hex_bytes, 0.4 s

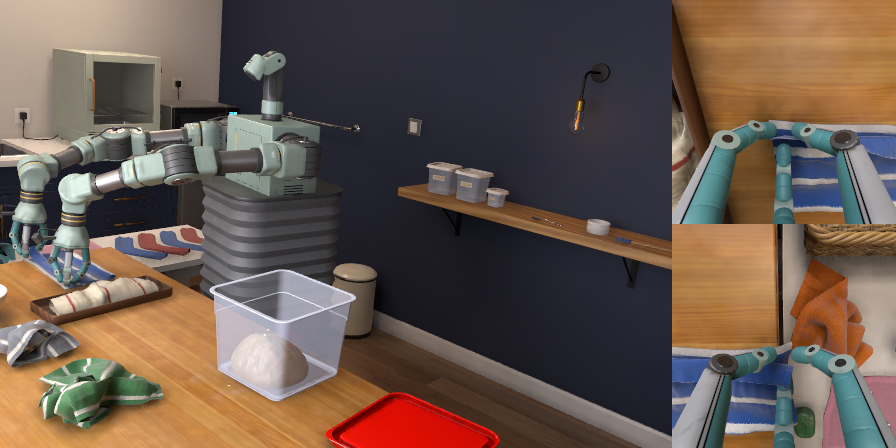R -846 657 1896, -8 99 -7, -27 5 96, 21, tips 0 -19 146, 16 9 146, -16 9 146. L -655 657 1704, -8 99 -7, -97 -6 25, 21, tips 0 19 147, 16 -9 146, -16 -9 146. Base. Camera 1579, 2 25 97, 100 -9 0

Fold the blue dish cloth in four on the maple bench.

8CB77680D8828E2801D3A8007F48008108017FF8008008008CA88581277E8EB801D348008008008107F58037F17F6801800800800
